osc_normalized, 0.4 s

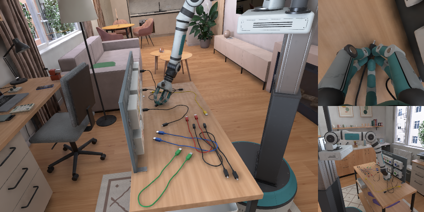R 599 263 820, 25 55 -80, 77 -61 -18, 14, tips 0 -15 147, 16 -5 146, 9 12 147, -8 13 146, -14 -5 146. Base. Camera 21 1221 1410, 45 -75 -48, -88 -47 -9

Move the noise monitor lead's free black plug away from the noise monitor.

[0.001, 0.001, 0.003, 0.000, 0.000, 0.000, 1.00, 0.000, 0.026, -0.009, -0.020, 0.007, -0.009, -0.011, -0.014, -0.009, 0.015, -0.013, -0.010, 0.019, 0.006, -0.010, 0.000, 0.000, 0.000]
